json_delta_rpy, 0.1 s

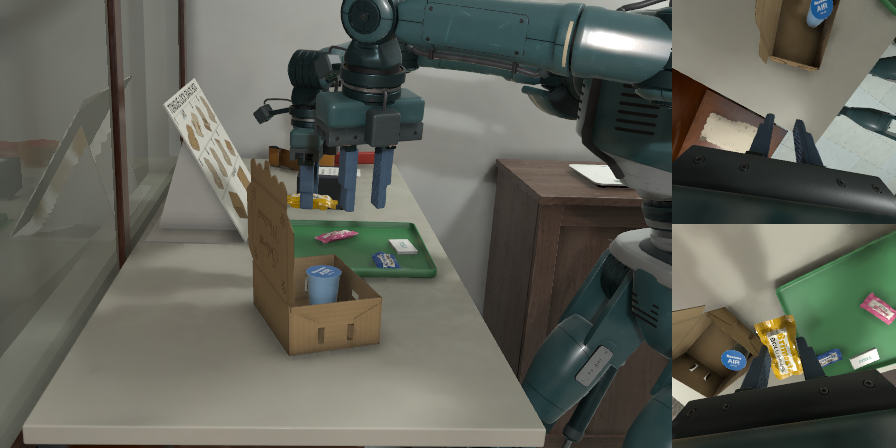R 508 -238 143, 0 1 -100, -43 -90 0, 36. L 550 136 247, -3 -14 -99, -100 -7 4, 27. Base. Camera 839 919 471, -30 -91 -29, -95 30 4

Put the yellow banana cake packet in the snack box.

{"right": {"position": {"x": 1.4, "y": 12.2, "z": 0.3}, "rotation": {"roll": -0.1, "pitch": 0.1, "yaw": 7.7}, "grip": 0.32}}
